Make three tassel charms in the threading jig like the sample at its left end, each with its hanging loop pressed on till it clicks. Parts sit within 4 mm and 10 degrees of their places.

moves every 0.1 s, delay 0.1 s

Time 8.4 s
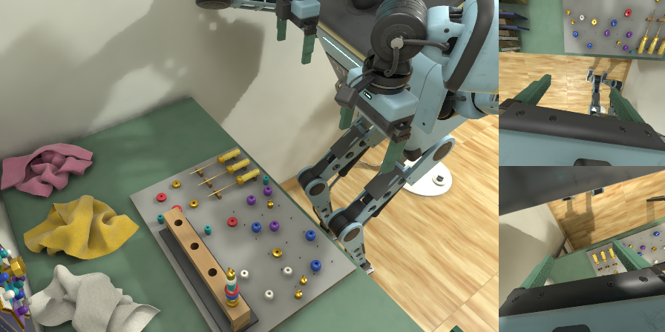C546 R530622455500600499541499409110e480602503 L553620368501600500458500591110e627572349

hold
B500501501
B500505502
B500510504
B501515506
B501520508
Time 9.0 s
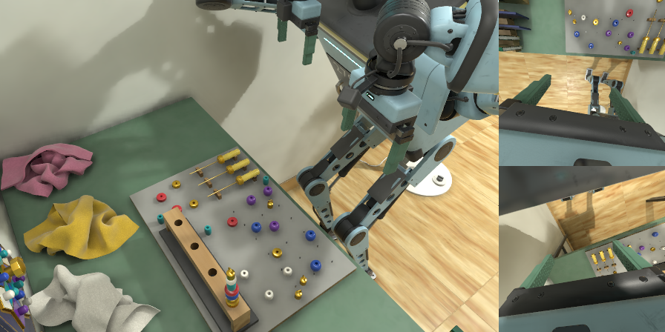C546 R531622453500600499541499409110e480602501 L554620366501600500458500591110e628572347

B501524509
B501527511
B501530512
B501533513
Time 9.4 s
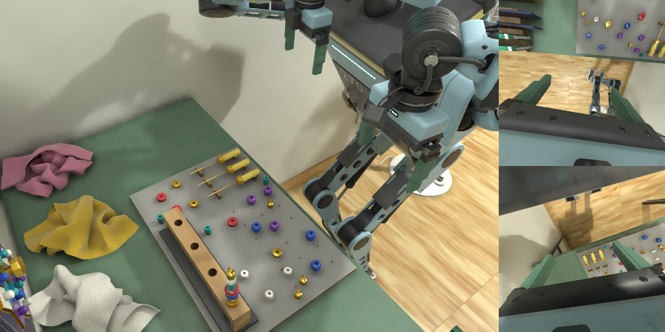C546 R535622442500600499544499410110e483602488 L561620355501600500455500590110e636572339

B501535514
B501537515
B501538516
B501538516
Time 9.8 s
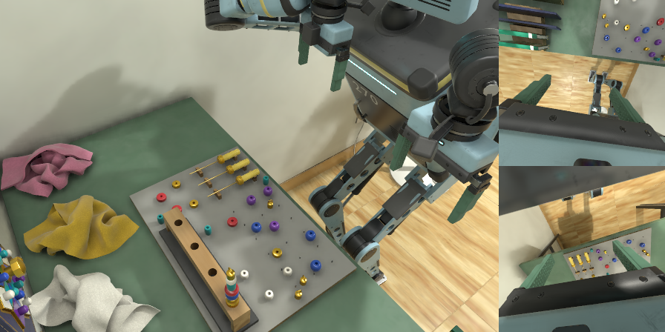C546 R543622426500600499548499412110e489602470 L572620340501600500452500588110e647572327

B501537515
B501536514
B501534514
B501532513
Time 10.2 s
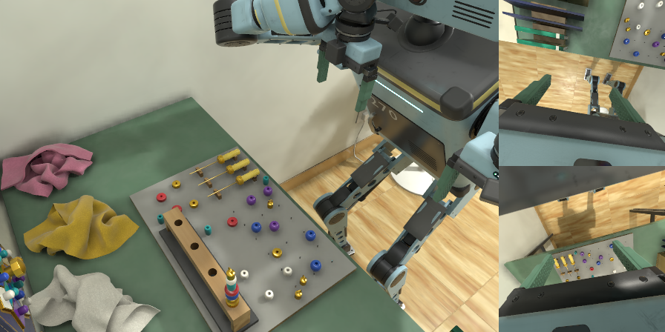C546 R552622408500600499551499414110e496602450 L585620324501600500448500585110e661572314

B501528511
B501525510
B501521509
B501517507
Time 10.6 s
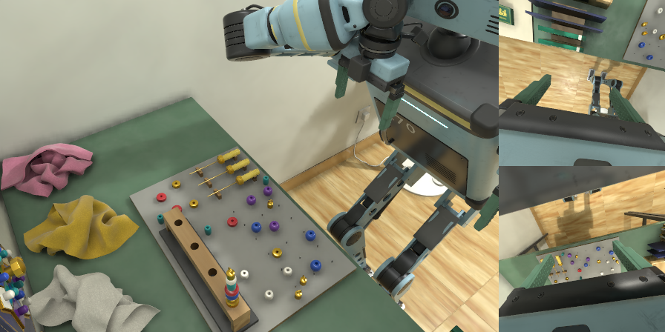C546 R559622395500600499554500416110e502602435 L595620312500600500445500583110e671572305

B500512505
B500507503
hold
hold
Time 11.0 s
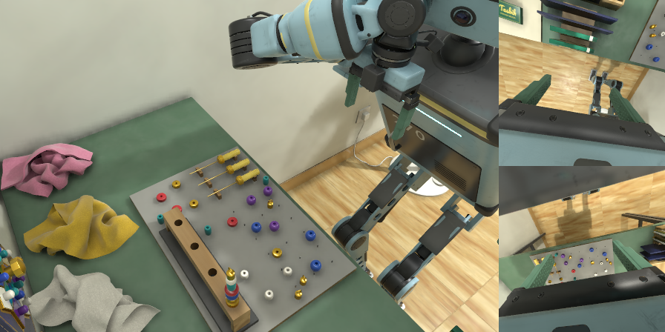C546 R563622389500600499556500417110e505602428 L600620307500600500443500582110e676572301

hold
hold
hold
R500499500 L500499500
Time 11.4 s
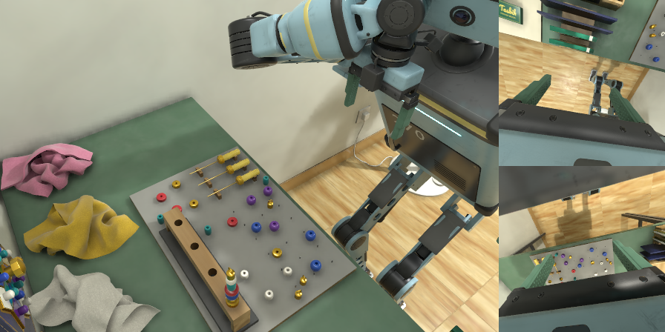C546 R562622389500600499556499417110e505602428 L600620307501600500443500583110e676572301

R500493500e501494500 L500493500e501490504
R501484501e502485501 L501483501e503478508
R501477501499500501500e503478502 L501476501499500501500e503472509
R500474500e503476503 L500474501e502472508
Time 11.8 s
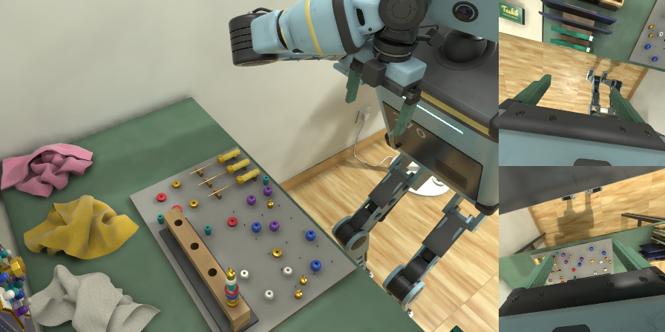C546 R563618389500600499556499417110e505599428 L600616307500600500443500582110e677568303

R500476500500500500500e503478503 L500477500e500474506
R500481500e502481503 L499482499e500475504
R499489499501500499500e500487504 L499490499501500499500e499479502
R499498499
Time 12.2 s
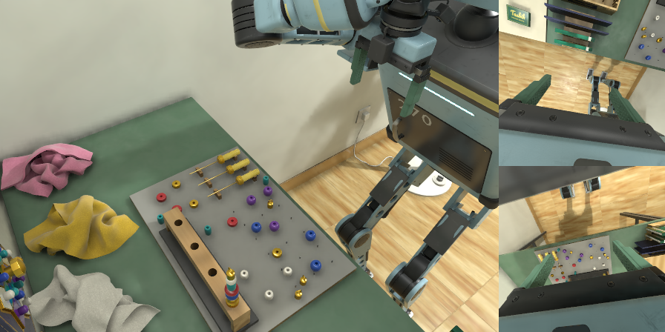C546 R563608390499600499556499417110e507589429 L600606307500600500443500583110e677556306

hold
L500501499
L500499500
hold
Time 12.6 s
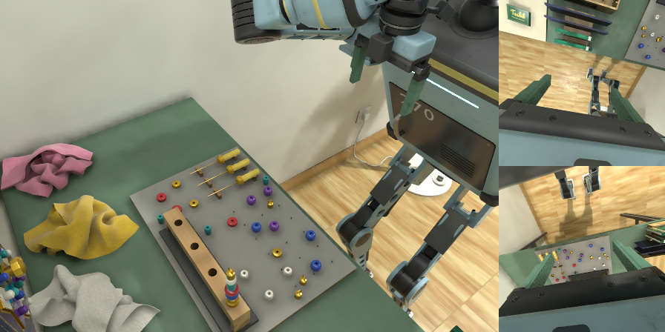C546 R562608389500600500556500417110e506588430 L600606307501600500444500583110e677554306

hold
R501500500500500499500
R503500500500499498500
R505500501501499496500e499498503
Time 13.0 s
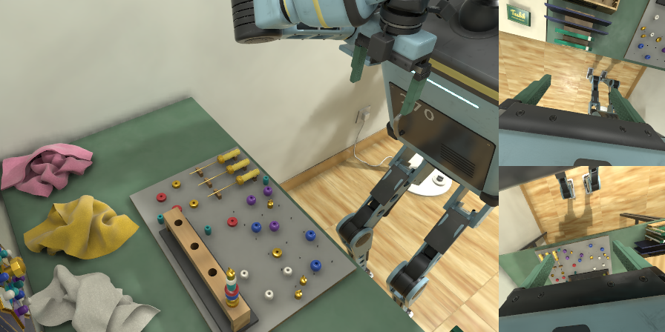C546 R563608389501600500556499417110e506588430 L600606307501600500444500583110e677554306

R507500501501499494500e497498506
R508500501501498492500e496500507
R510499501501498490500e496501507
R513498501501498488500e496500508
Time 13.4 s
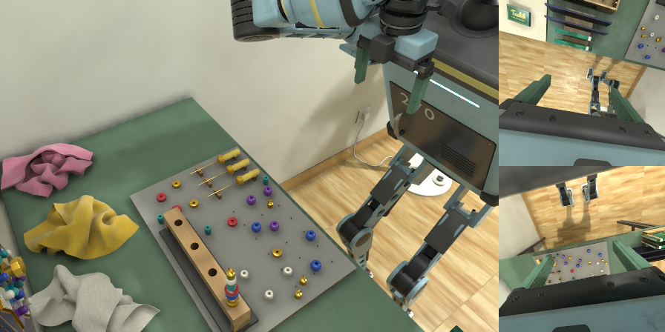C546 R565608390509600501558496418110e506588431 L600606307501600500444500583110e677553306

R516497501501498486500e497500507
R517495501501498484500e496502508
R518492501500499482500e495500512
R519489500500499480500e495499513
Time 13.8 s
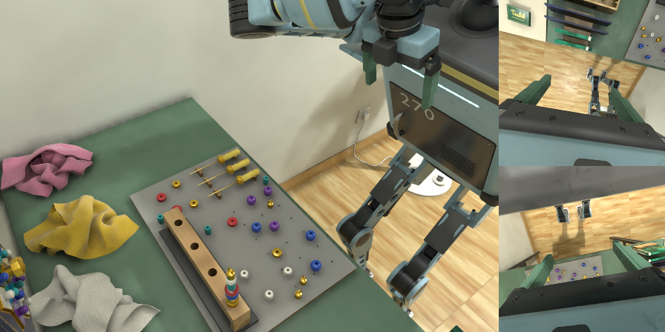C546 R572607390529596503558485420110e504588435 L600606307501600500444500583110e677554306

R519485498500500479500e495499513
R519481495499501477500e495502512
R518476493498503476500e494503514
R516473491497505474500e494503516
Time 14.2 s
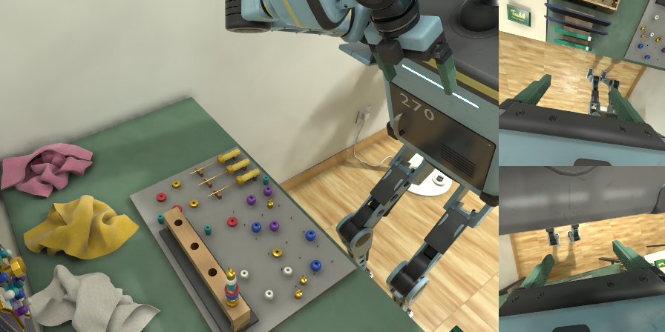C546 R580600389556583503551468420110e502588440 L600605307501600500444500583110e677554306

R514468489496507473500e495500517
R510465486497508472500e494503518
R507464483498510472500e495506514
R504465482500512471500e494509514
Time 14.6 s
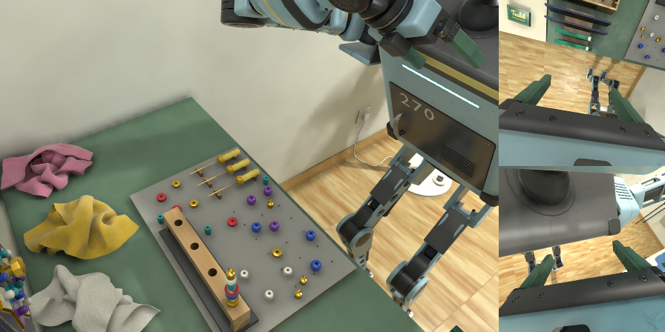C546 R586587385583555493527449418110e500589447 L600605307500600500444500583110e677554306

R500465481503514471500e495507513
R496467480505515471500e495509514
R492471478508516470500e495512513
R486474476510517470500e496513511
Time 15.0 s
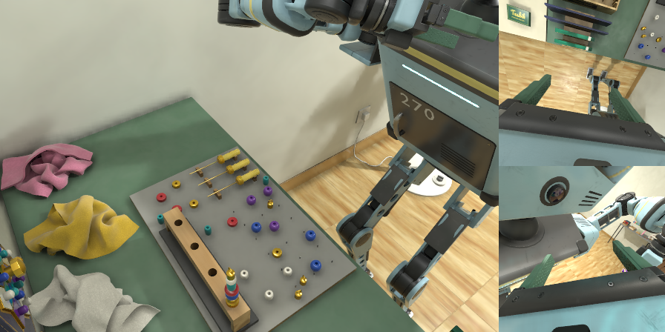C546 R586572376595517476487448415110e498592452 L600606307501600500444500583110e677554306

R480480473513518471500e496515510
R473487471515519471500e497514510
R467495470516520472500e497515511
R462503469518521473500e497513513
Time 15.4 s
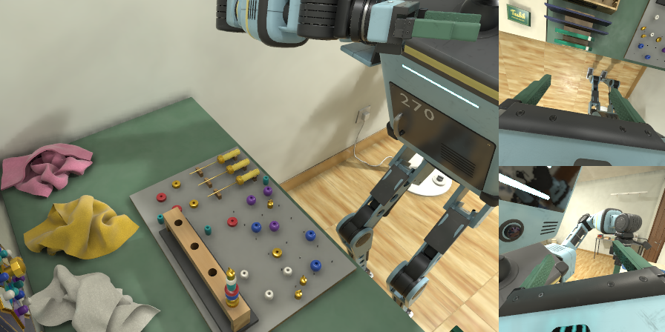C546 R578564365585484451448479417110e496597457 L600606307501600500444500583110e677554306

R458513469520521474500e497513513
R455523471521521476500
R454532474522522478500
R453538479522523482500e499509512
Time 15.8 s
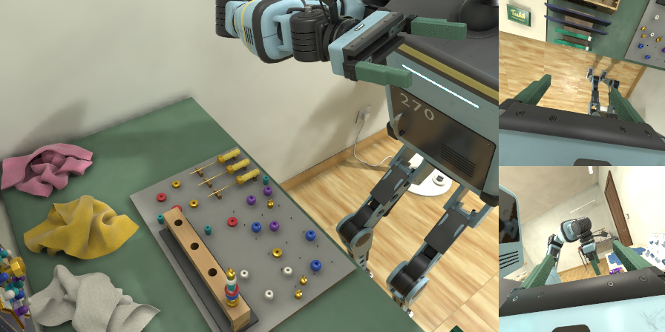C546 R561569352557475422426525438110e495603462 L600606307501600500444500583110e677554306

R452542484522523486500e499508512
R450545488522523490500e500503510
R449543493521523494500e500499509
R449541500521523497500e500497509
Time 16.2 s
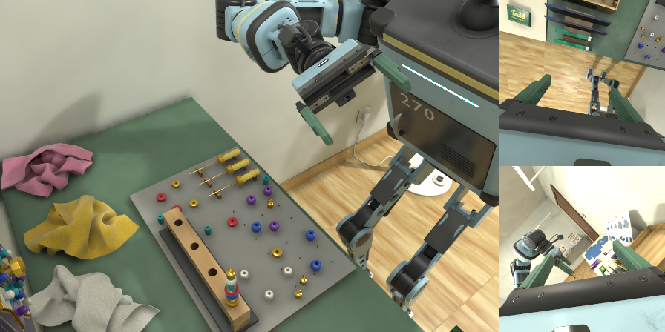C546 R537589344518498402420558484110e495606468 L600605307501600500444500583110e677554306

R450540506521522500500e500496509
R452537512521520502500e501494507
R456535517522518503500e500494508
R460534522522517503500e501493505
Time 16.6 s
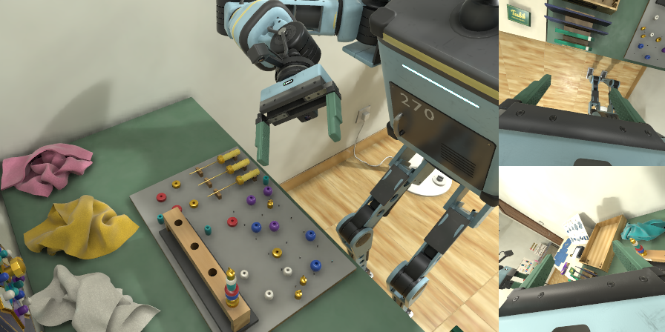C546 R518603347491525403421557522110e495605471 L600605307501600500444500583110e677554306

R464533525522515502500e501493505
R468530528521513502500e501494506
R473528530520511501500e501496506
R477525531520510501500e501495504
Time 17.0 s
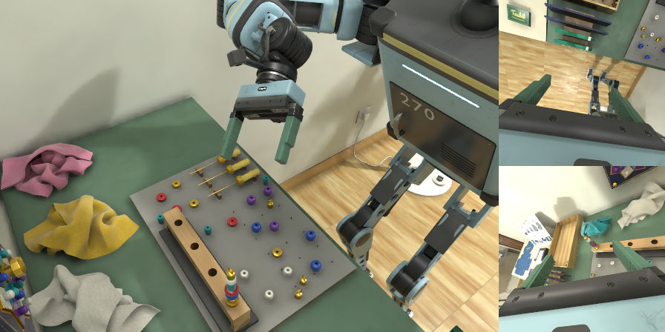C546 R501619359468555423429540558110e495602475 L600606307501600500444500583110e677553306

R481522531519509500500e501495503
R485519531518508500500e501496503
R488515530516506500500e501497504
R490513527515505499500e500499504
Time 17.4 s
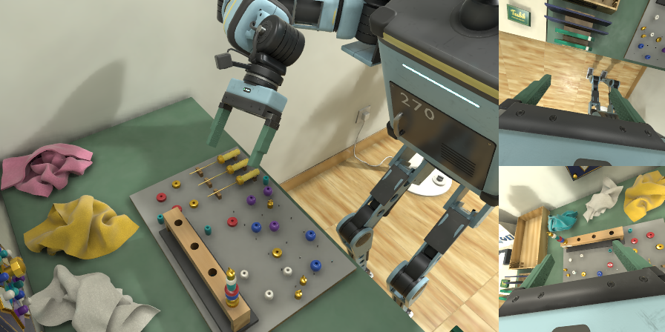C546 R494627371460571443436523573110e496601477 L600606307501600500444500583110e677553306

R492512525514504499500
R494508522512504499500
R496506519510503499500
R497505515508502499500
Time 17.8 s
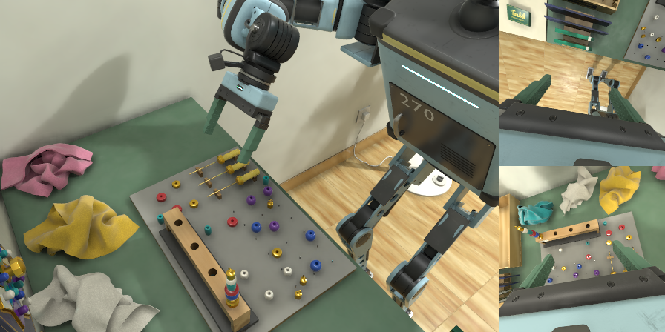C546 R491632382458582461441508581110e496600478 L600605307501600500444500583110e677554306

R498504512506502499500
R499503509505501500500
R499502505503501500500
hold
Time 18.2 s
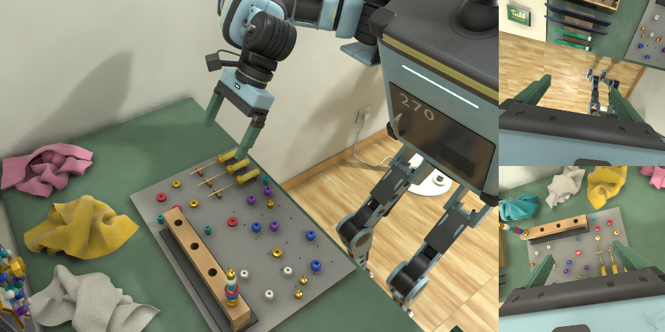C546 R490634388457585470443501582110e496599479 L600606307501600500444500583110e677554306

R500500500
hold
hold
R501510503503500495460
R502521507507500490460
